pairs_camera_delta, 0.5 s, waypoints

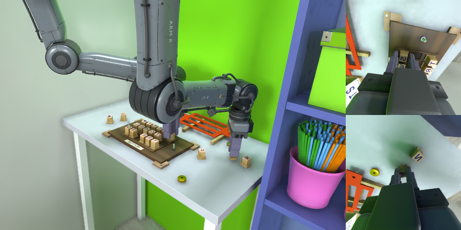R 205 120 902, -4 92 40, -4 40 -92, 19. L -7 66 971, -4 92 40, -67 27 -69, 30. Base. Camera 495, 4 -92 -40

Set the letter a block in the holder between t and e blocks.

R: position x=-26 y=-53 z=-16 rotation rx=+0.6 ry=-11.4 rz=-5.3 grip=-19 | L: position x=-25 y=-30 z=+3 rotation rx=+0.8 ry=-12.7 rz=-5.3 grip=+10 | base forward=+0 left=+0 turn_left=+0.0
